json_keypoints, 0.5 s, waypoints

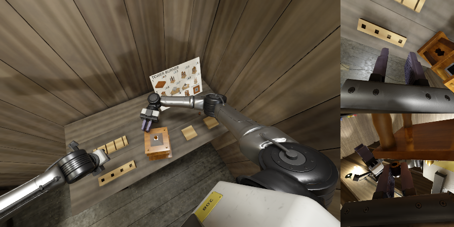R 441 -72 1082, -61 79 -3, -79 -61 0, 15. L 441 166 1093, 21 0 -98, -1 -100 0, 32. Base. Head -40 63. Camera 208 -41 1645, 35 -29 -89, -65 -76 0
{"right": {"points": [513.5, -167.8, 1085.7, 454.8, -61.6, 1082.4, 426.7, -83.1, 1082.5]}, "left": {"points": [416.0, 166.5, 1210.1, 440.8, 140.1, 1092.7, 441.3, 192.4, 1092.7]}, "base": [0.0, 0.0, 0.000], "head": [-0.701, 1.098]}

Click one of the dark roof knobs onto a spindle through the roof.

{"right": {"points": [512.5, -166.9, 1076.7, 447.6, -65.5, 1072.4, 431.7, -77.6, 1072.4]}, "left": {"points": [415.9, 166.5, 1210.0, 440.7, 140.1, 1092.7, 441.3, 192.4, 1092.7]}, "base": [0.1, 0.2, 0.000], "head": [-0.700, 1.098]}
